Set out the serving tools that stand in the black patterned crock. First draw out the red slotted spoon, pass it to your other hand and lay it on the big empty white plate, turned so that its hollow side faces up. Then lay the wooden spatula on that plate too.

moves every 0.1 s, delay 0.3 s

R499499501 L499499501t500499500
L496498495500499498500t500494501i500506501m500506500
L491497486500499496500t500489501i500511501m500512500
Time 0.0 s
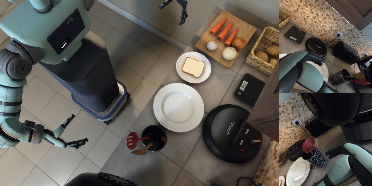C572 R444669271574536558543541420081t513490603i518589604m503590605e355703272 L529647376452521415417459537081t513510603i518411604m503411605e507679472

L485495473501498494500t500485501i500512501m500512500
L479494461501496491500t500488500i500511500m500512500e515488479
L476494455501496489500t500489500i500511500m500512500e519488468
L475495454501496488500t500488500i500510500m500512500e519487464
L475497454501496488500t500494500i500510500m500507500e518488457
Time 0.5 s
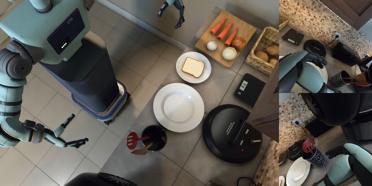C572 R444669272574536558543541420081t513490603i518589604m503590605e355703272 L525646367456525414413465534062t513497605i518423606m503422605e509676469

L476498454501497488500t500496500i500505500m500505500e516490450
R499498501 L476500454501498487500t500501500i500501500m500501500e513493446
L477501454502499487500t500490498i500507498m500504499e509495444
L478504453502499487500t500498500i500501500m500502500
L479506453502500487500t500493499i500505499m500503499
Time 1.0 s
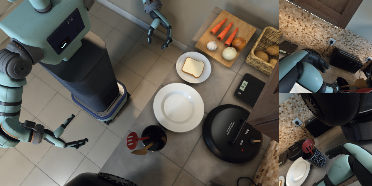C572 R444669271574536558543542420081t513490603i518589604m503590605e355702272 L513646341468536412405485528037t513486605i518437606m504436605e519670448

L479509454502501487500t500502500i500498500m500500501
L480512455502502486500t500502500i500498500
L482515456502503486500
L484518456502505486500
L486522458502506486500m500500499
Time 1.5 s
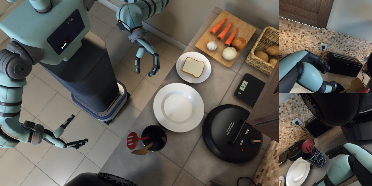C572 R444669271574536558543542420081t513490603i518589604m503590605e355702272 L501650315478547414404508528030t513481604i518440605m504438605e521668418

L488525460502507486500
L490528461502508485500e489506478
L492531463501509485500e490506481
L494528470501509488500
L496522478501507491500
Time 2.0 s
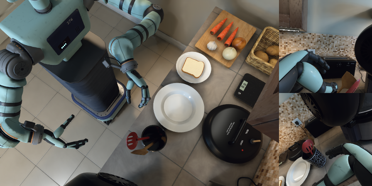C572 R444669271574535558543542420081t513490603i518589604m503590605e355702272 L494663291483556419413531539033t513483604i518438605m504438605e514672398

L498512488500504494500
L499504497
hold
hold
hold
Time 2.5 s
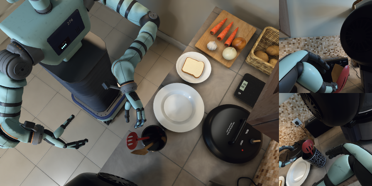C572 R444669271574535558543542420081t513490603i518589604m503590605e356702271 L491675278484560422426545550033t513483604i518438605m504438605e510675391

hold
hold
L500497503
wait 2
L499498501
L498501497500501500500t500499500
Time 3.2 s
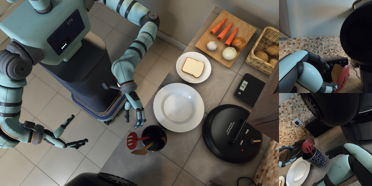C572 R444669271574535558543542420081t513490603i518589604m503590605e355703271 L491675278484560422425545550033t513483604i518438605m504438605e510675391

L498505493t501491499i500505500m500502500
L498510488500501501500t500499500i500501500
L496513483t500494499i500504499m500502500
L496512484t501483495i500511497m500507498
L497510487500500500500t500499500i500501500m500501500e491501489
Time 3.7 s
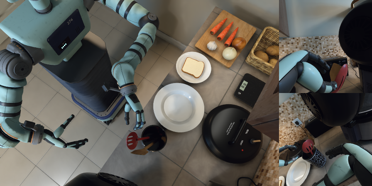C572 R444669271574535558543542420081t513490603i518589604m503590605e355703271 L491676276483560422426545550030t513481604i518439605m504438605e509676390

L498506492t500493499i500505500m500503500
L499503497t499510503i500494502m500498502
L499501500m500498501
hold
Lm500499500
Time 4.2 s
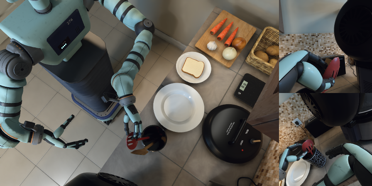C572 R444669271574535558543542420081t513490603i518589604m503590605e355702272 L489683267482560422426544551014t513471603i518446604m504443605e504677384

Lt500496500i500503500m500503500
Lt500493500i500506500m500505500
Lt500494500m500505500
L500498502t500495500i500506500m500506500
Lt500495500i500506500m500506500
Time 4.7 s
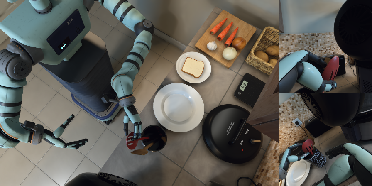C572 R444669271574535558543542420081t513490603i518589604m503590605e355702272 L489683267482560422426544551023t513478605i518443606m504442605e504678383

Lt500495500i500506500m500506500
Lt500495500i500506500m500506500
Lt500495500i500506500m500506500
Lt500499499i500501499m500506499
Lt501492497i499507497m500502498
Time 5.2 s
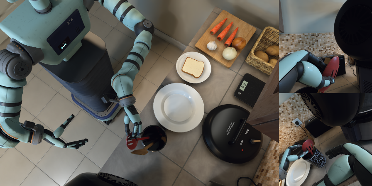C572 R444669271574535558543542420081t513490603i518589604m503590605e355702272 L489683267482560422426544551006t513469605i518452606m504451606e504678383

Lt502479491i499515493m500504497
Lt504469483i498522489m500507495
Lt504468482i497523488m501509495
hold
Lt503470483i497523488
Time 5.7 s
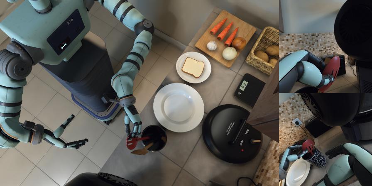C572 R444669271574535558543542420081t513490603i518589604m503590605e355702272 L489683267482560422426544551000t513466604i519454606m503456604e504678383

hold
hold
Rt500505501i500495501m500494500 L498495501
Rt500511501i500489501m500489500 L497490502
Rt500511501i500488501m500488500 L496483502
Rt500512500i500489500m500488500 L495476503499501500500
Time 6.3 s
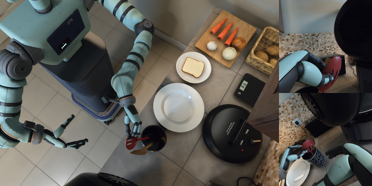C572 R444669271574535558543542420081t513490603i518589604m503590605e355702272 L489683267482560422426544551000t514466604i518454605m506456604e504678383

Rt500511500i500489500m500488500 L491468508497502500500e504485501
Rt500511500i500490500m500488500 L488461512495502499500e506485504
R500498503499500500500t500512500i500489500m500488500 L485455517492503499500e506488505
R502497503498500499500t500504500i500498500m500499500 L483453520490505499500e507491507
R507494506494500498500t501517497i500489498m500495499 L482453521490506499500e507491508
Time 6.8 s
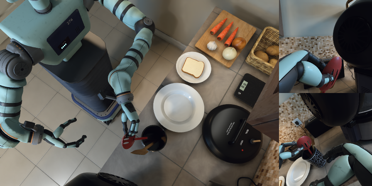C572 R443669271574535558543542420058t513504605i518574606m503574605e355702272 L487675267481559422426544551000t514466604i518455605m506457604e505673383

R513491509490500496500t500501500i500496500m500497500 L484456522490506499500e507491508
R519488512487499494500t500502500i500497500m500498500 L487462523490508497500e509491512
R523486514484498493500t501514496i500489497m500493498 L492471523491510495500e511493517
R525484515483498493500t500499500i500501500m500499500 L499480524492513493500t504470482m498510494e514494524
R525484515483498492500 L504487526494515492500e516493531
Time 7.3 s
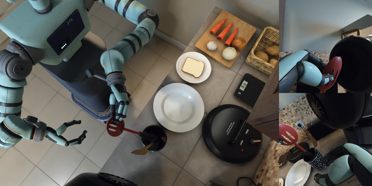C572 R446668272574537555544535417028t513521604i518560605m503563605e358702270 L478651277475546415431553549000t514466604i518455605m506457604e509667387

R525486516484496492500 L507491527495515491500e516489535
R525486517485495491500 L509493526496516490500
R525486517485494490500 L511496526497517491500
R525486517486493490500 L513496527499517492500
R525488518488492490500e527509505 L517497528501518492500
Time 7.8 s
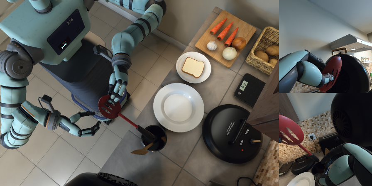C572 R461660280578543545551499414028t513520604i518560605m503560605e369698267 L477638291459538417452569555000t514465604i518455605m506457604e516662401

R524488519489490489500e528513509 L522498528502518493500
R523489519491489488500e525515511 L526500528505517495500
R522491518494489487500e523516512 L529502527507516497500
R521493517496489486500e522518515 L532505524509516499500
R520494517498488486500e520518517 L534508521511515501500
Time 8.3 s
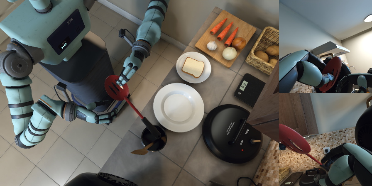C572 R475654289579540547560468426029t513518604i518560605m503560605e383701268 L484637305440544433483575564000t514465604i518455605m506457604e519642420

R517495516500488486500e518517518 L535509519513514503500
R515497516502488486500 L534510517513512504500
R514498516503488486500 L529510514512510505500
R512498516504489486500 L523508510509508505500
R509498512504492488500 L515505507506505503500
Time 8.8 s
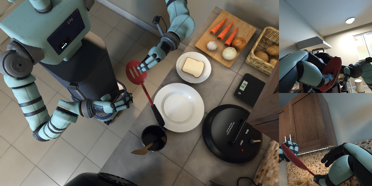C572 R487650298575524561563447443029t513518604i518560605m503560605e394710276 L501641318424553462504562578000t514465604i518455605m506457604e515630422

R506498508503494492500 L508503504504503502500
R502498505502497496500 L502500502502501501500
R499499502 L499499501
hold
hold
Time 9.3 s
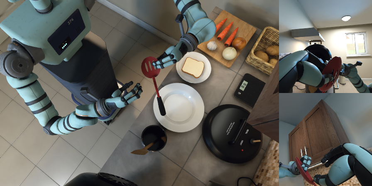C572 R494649305567504574560437450029t513518604i518560605m503560605e400715282 L512645324417551479510551585000t514465604i518455605m506457604e515634414

hold
hold
R498497502
Lt504470483m498511493
hold
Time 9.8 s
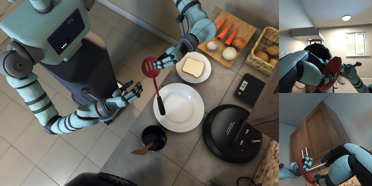C572 R494649306566502575559437450029t513518604i518560605m503560605e400715283 L513645324416551480510550586000t514465604i518455605m506457604e515634414

R498498502 Lm499510494
Lm500508496
Lm501506497
R500500503500501499500t500502500i500498500m500499500
R501501506501503497500t500507499i500495499m500498499
